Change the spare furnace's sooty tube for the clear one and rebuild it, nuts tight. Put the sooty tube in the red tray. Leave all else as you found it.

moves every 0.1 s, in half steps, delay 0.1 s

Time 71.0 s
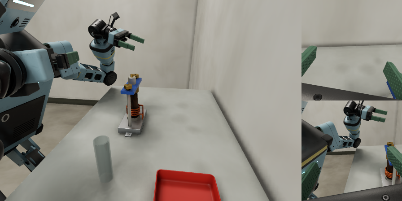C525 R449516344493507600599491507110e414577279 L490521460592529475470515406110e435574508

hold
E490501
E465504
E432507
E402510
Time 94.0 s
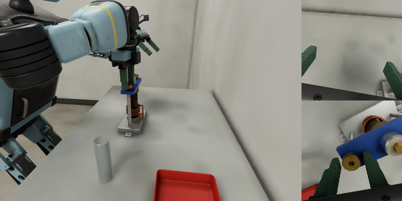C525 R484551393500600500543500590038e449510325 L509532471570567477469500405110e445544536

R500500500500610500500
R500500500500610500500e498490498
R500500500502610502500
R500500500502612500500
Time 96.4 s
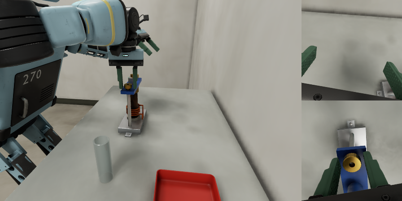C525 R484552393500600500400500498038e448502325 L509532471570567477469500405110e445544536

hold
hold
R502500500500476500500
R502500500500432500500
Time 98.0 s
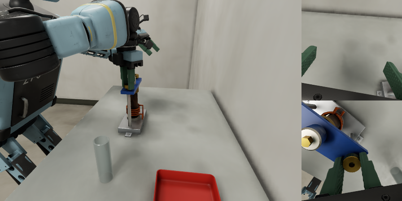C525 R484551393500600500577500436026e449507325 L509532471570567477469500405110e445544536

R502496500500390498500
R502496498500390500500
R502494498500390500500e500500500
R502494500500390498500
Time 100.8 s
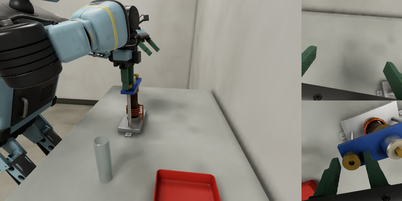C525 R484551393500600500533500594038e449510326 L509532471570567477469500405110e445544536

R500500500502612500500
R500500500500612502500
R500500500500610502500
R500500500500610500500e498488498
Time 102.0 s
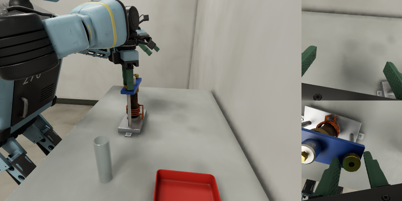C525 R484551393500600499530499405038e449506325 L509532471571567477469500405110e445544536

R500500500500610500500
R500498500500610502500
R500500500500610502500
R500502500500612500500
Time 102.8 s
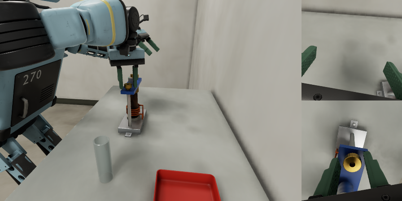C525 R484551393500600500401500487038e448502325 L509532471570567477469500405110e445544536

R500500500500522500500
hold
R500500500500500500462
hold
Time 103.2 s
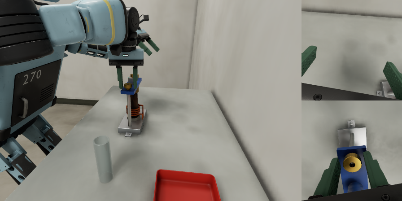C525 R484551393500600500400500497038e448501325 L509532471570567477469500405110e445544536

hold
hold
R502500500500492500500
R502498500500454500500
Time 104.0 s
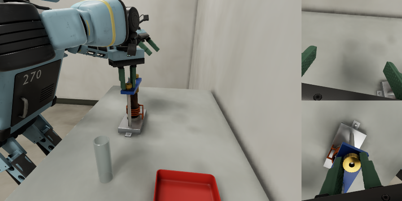C525 R484551393500600500422500438027e448503325 L509532471571567477469500405110e445544536

R502498500500390500500
R502498500500390498500e500502500
R502496500500390498500
R502496500500390500500
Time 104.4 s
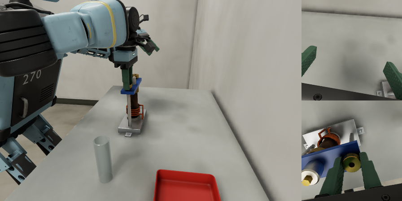C525 R484551393500600500504500400027e448505325 L509531471571567477469500405110e445544536

R502496500500388500500
R502496500500390498500
R502496500500390498500
R502496500500390498500
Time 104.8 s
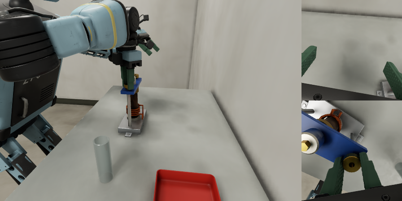C525 R484551393500600500569500428027e449507325 L509532471570567477469500405110e445544536

R502494500500388498500e500498500
R502494500500390500500
R502494500502390498500
R502494500502388498500
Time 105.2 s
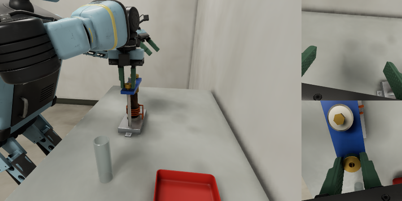C525 R484551393500600499600500503027e449508326 L509532471571567477469500405110e445544536

R502494500500388498500
R502494500500390498500
R502494500500390498500
R502492500500388498500e500496500
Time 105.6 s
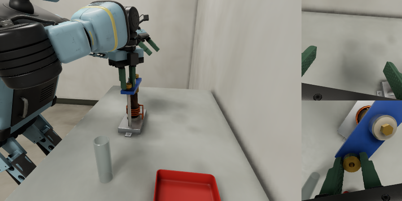C525 R484551393500600500565500576027e449510326 L509531471571567477469500405110e445544536

R502492500500388498500e500492502
R502492500500390498500
R502492500502390498500
R502492500502390498500
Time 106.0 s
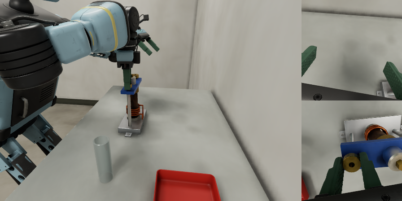C525 R484551393500600500487500599027e449510326 L509531471571567477469500405110e445544536

R502492500500398498500
R502492500500436498500
hold
R502492500500496500500
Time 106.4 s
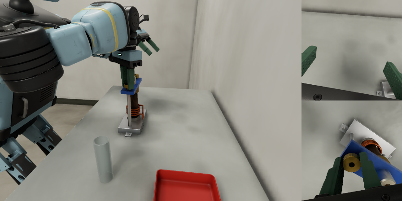C525 R484551393500600500434500575027e449512326 L509532471570567477469500405110e445544536

hold
hold
R502492500502502498511
hold
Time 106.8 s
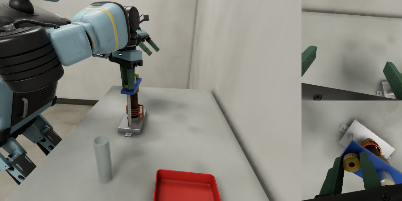C525 R484551393499600500433500574027e450512326 L509532471570567477469500405110e445544536

hold
hold
R500500500500508500500
R500500500500546500500e498480498
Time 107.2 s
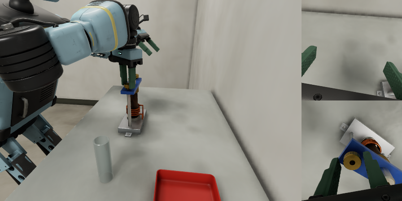C525 R484550393500600501434500575038e449511326 L509532471570567477469500405110e445544536

R498500500500586502500e496464498
R498500500500604502500
R500500500500608500500
R500502500500610500500
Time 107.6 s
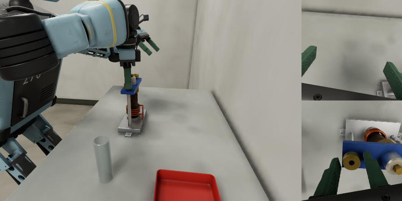C525 R484550393500600500491500600038e449507325 L509532471571567477469500405110e445544536

R500502500500610500500
R500502500500608500500
R500500500500608500500
R500500500502608500500e498486500
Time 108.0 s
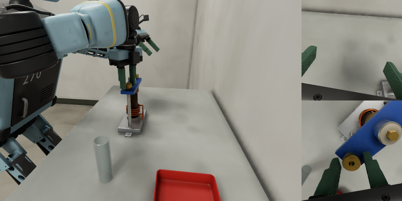C525 R484550393500600500567500574038e449506325 L509532471570567477469500405110e445544536

R500500500502608500500
R500500500500608502500
R500502500500610502500
R500500500500610500500
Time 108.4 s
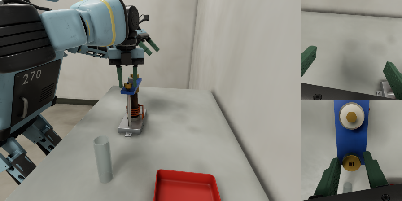C525 R484551393500600500600500502038e448504325 L509532471570567477469500405110e445544536

R500500500500608500500
R500500500500608500500e496484498
R500500500500608500500
R500500500500608500500
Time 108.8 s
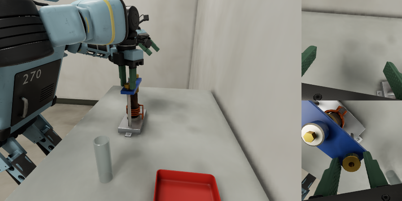C525 R484551393500600500569500428038e448501325 L509532471571567477469500405110e445544536

R500502500500610500500
R500502500500610500500
R500500500500602500500
R500500500500562500500
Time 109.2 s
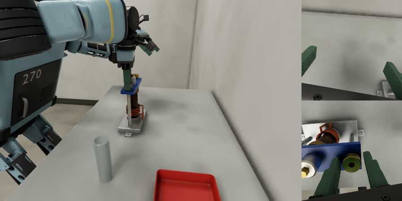C525 R484551393500600500495500400038e447499325 L509532471570567477469500405110e445544536

R500500500500522500500
hold
R500500500500500500462
hold
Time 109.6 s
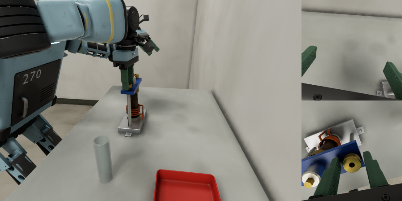C525 R484551393500600500476500403038e447499325 L509532471570567477469500405110e445544536

hold
hold
R500500500500492500500
R500498500500454500500e500496502
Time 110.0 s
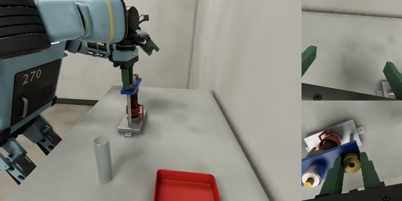C525 R484551393500600500477500403026e447499325 L509532471571567477469500405110e445544536

R500498500500414500500
R500498500500396500500
R500498500500392500500
R500498500500390500500
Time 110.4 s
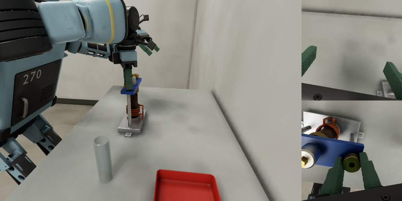C525 R484551393500600500539500408026e447500325 L509532471571567477469500405110e445544536

R500496500500390500500
R500496498500392500500e500504498
R500496498500392498500
R500496498500392498500
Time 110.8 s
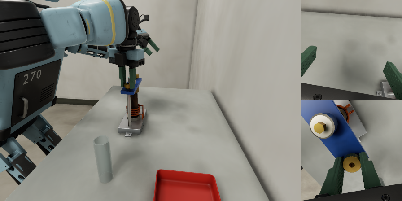C525 R484551393500600500597500476026e448503325 L509532471571567477469500405110e445544536

R502496498500392500500
R502494498500392498500
R502494498500390498500
R502494498500390498500e500500500
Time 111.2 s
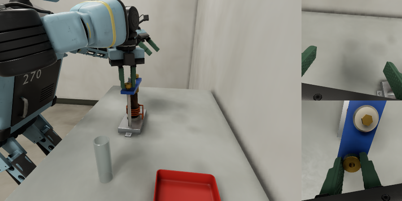C525 R484551393500600500584500555026e448506325 L509532471570567477469500405110e445544536

R502494498500392498500
R502494498500392498500
R502492500500392498500
R502492500500392498500
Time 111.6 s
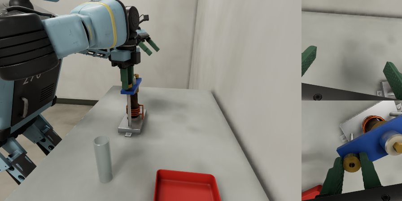C525 R484551393499600500527500596026e449507325 L509532471570567477469500405110e445544536

R502492500500390498500e500498500
R502492500502390498500e500498500
R502496500500400498500e500502500
R502500500500438500500
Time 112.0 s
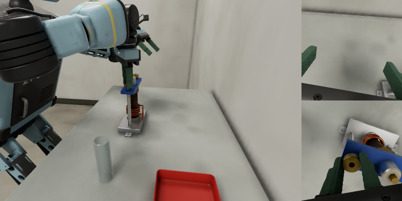C525 R484550393500600500442500581026e449508325 L509531471571567477469500405110e445544536

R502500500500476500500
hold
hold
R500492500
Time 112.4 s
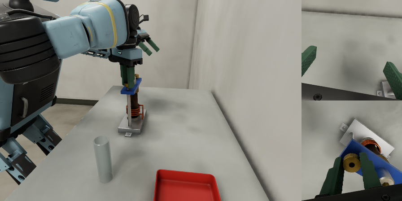C525 R484550393500600500433500574026e449508325 L509532471570567477469500405110e445544536

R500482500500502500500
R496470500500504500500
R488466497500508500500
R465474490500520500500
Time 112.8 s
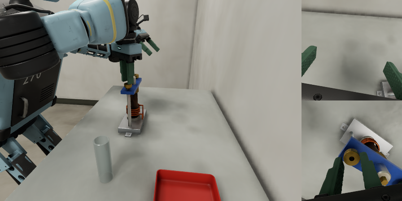C525 R484545393500600500435500576027e449506326 L509532471570567477469500405110e445544536

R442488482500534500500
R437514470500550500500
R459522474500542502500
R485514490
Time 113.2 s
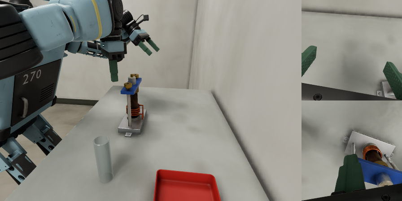C525 R472545388501600500459500591000e445505319 L509532471571567477469500405110e445544536

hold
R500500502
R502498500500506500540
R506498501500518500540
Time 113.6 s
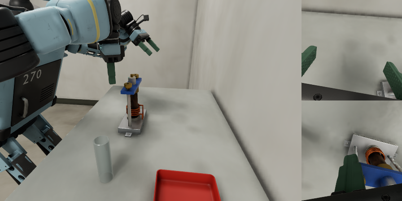C525 R472545388500600500462500593000e444506317 L509532471570567477469500405110e445544536

R513496505500534500540
R519492508500552500535
R523490512500564500500
R523490512500570500500
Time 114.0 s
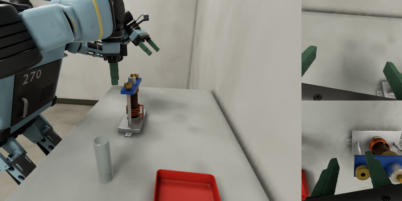C525 R476544389500600500499500600050e445504319 L509532471570567477469500405110e445544536

R523490512500572500500
R525490509500574500500
R525492511500572500500e504482516
R523492512500570500500
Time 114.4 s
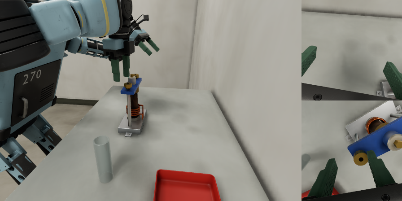C525 R480542391500600500546500589050e447502323 L509532471571567477469500405110e445544536

R519492508500558500500
R515494506500542498500
R508496503500524498500
R502498502502510500500
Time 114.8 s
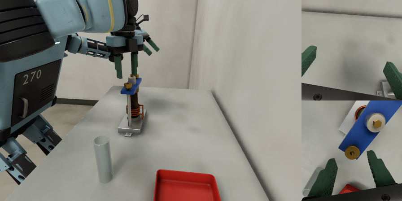C525 R484541393501600499576500565050e448499326 L509532471571567477469500405110e445544536

hold
hold
R500510500
R500522500
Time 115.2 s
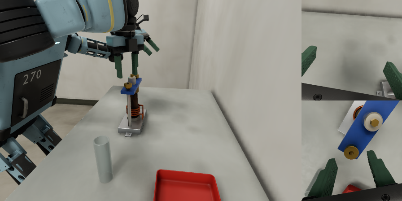C525 R484541393501600500578499563050e448499326 L509532471571567477469500405110e445544536

R500536500
R502542498
R500538498
R500526500
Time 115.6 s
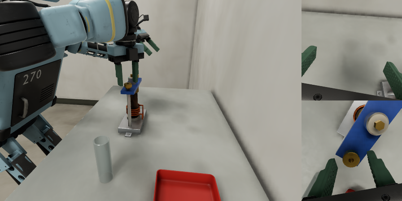C525 R484549393500600500578500563050e448503325 L509532471570567477469500405110e445544536

R500512500
hold
hold
R500500500500500500460
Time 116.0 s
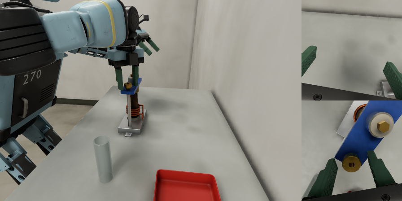C525 R484551393500600500578499563050e448505325 L509532471571567477469500405110e445544536

R500500500500500500460
R500500502500500500460
R500500502500500500472
hold
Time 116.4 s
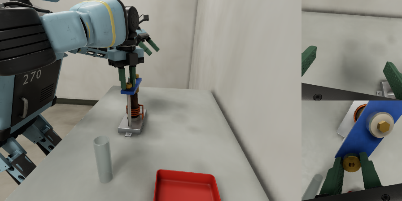C525 R484551393500600500578500563026e448505325 L509532471571567477469500405110e445544536

hold
R500500502500456500500
R500498502500412500500
R500498500500394498500e500502500
R502496500500392498500
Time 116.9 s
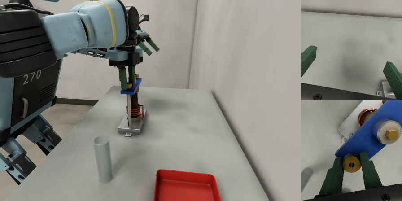C525 R484551393500600500555500584028e448506325 L509532471570567477469500405110e445544536

R502496500500394498500
R500496502500394500500
R500494500500394500500
R500494500500402500500
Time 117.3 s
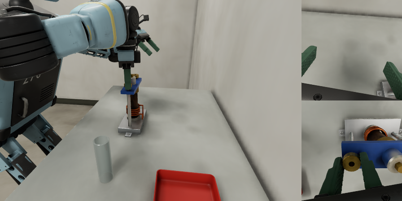C525 R484551393500600500479500598027e449507325 L509532471570567477469500405110e445544536

R500496500500436498500
R500496500500476498500
hold
hold
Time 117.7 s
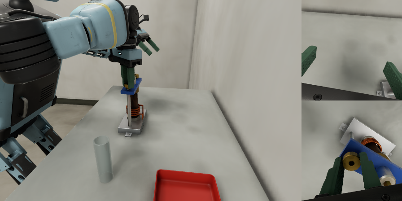C525 R484550393501600500437500577027e449508325 L509532471571567477469500405110e445543536

R500488500
R500476500e498478502
R498474500e498478502
R498476498500502500500
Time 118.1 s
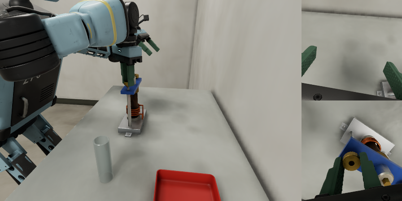C525 R484547393501600500437500577026e449506325 L509532471570567477469500405110e445544536

R505476493500512500500
R511478487500526502500
R516492476500548502500
R523506467500566500500
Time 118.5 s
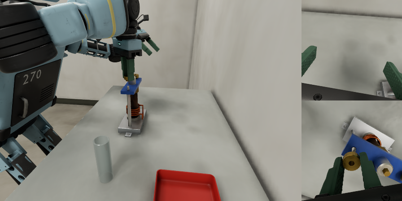C525 R485542392500600500444500583026e448503325 L509531471571567477469500405110e445544536

R526516463500574500500
R526518463500576500500
R526518463500578500500
R526522463500576500500
